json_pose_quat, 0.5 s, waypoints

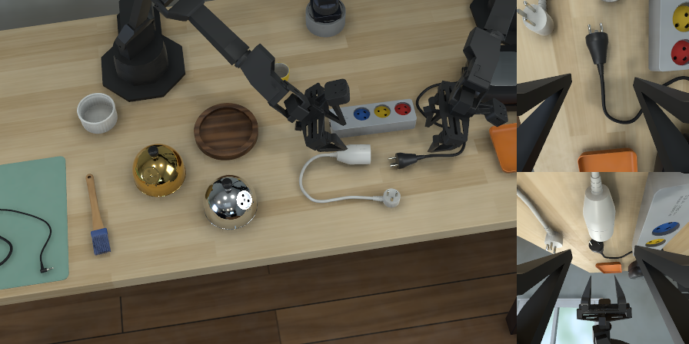R 409 -38 949, 12 67 -73, -99 15 -3, 66. L 447 151 946, -4 -32 -95, -99 16 -1, 66. Camera 1440 -293 2523, -52 3 -85, 14 99 -5
{"right": {"position": [0.409, -0.038, 0.949], "rotation": [0.284, -0.609, 0.705, 0.228], "gripper": 0.066}, "left": {"position": [0.447, 0.151, 0.946], "rotation": [0.118, 0.639, -0.752, 0.109], "gripper": 0.066}}

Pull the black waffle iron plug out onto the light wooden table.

{"done": true}
